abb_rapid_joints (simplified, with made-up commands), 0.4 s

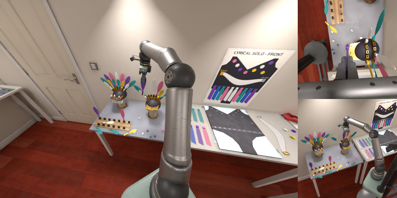R joints 37 32 35 66 -12 84 -60, 604 -148 511, 6 8 -99, 81 -59 0, 2. Torso joints 595. Base. Head -27 40. Camera 8 111 876, 68 -35 -64, -45 -89 0
MoveAbsJ [37.2,31.5,34.8,65.9,-12.3,84.4,-59.8], v10, fine, tool0;
g_MoveTo 1.9;
Set_torso [594.8];
Set_base [0.0,0.0,0.0];
Set_head [-27.0,40.0];

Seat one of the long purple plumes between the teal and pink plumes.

MoveAbsJ [44.9,34.3,35.2,51.7,-7.2,94.5,-70.0], v300, fine, tool0;
g_MoveTo 0.0;
